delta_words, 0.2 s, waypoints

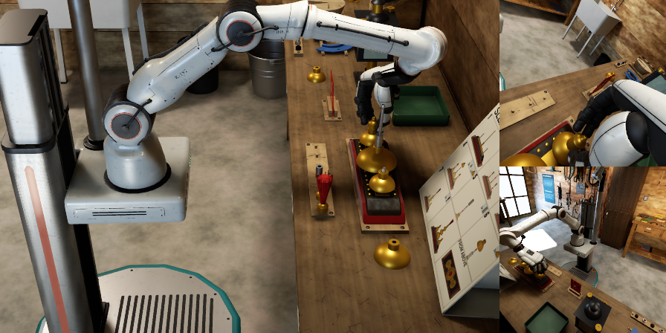R 312 915 1534, 1 100 0, -42 0 91, 30, tips 22 40 177, 33 92 178, 9 92 178, -14 57 94, -30 55 85. Base. Camera 1040, -1 57 82, 100 1 0

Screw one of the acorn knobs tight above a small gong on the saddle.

R near 1 tipaway 0 close 10t500505500i500495500m500494499r500500499l500500500 B500500500
